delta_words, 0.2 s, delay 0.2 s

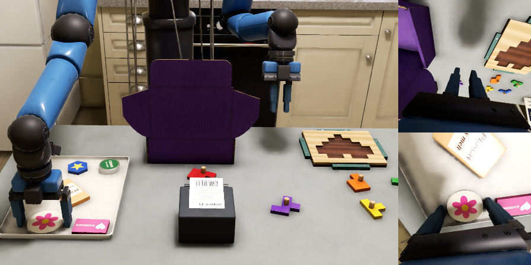R -337 720 868, 0 100 0, 100 0 0, 94. L 223 596 1192, 0 94 -34, 100 0 0, 24. Base. Camera 737, 1 49 87, 100 -1 0

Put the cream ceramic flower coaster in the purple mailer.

R right 0 close 19 B500500500
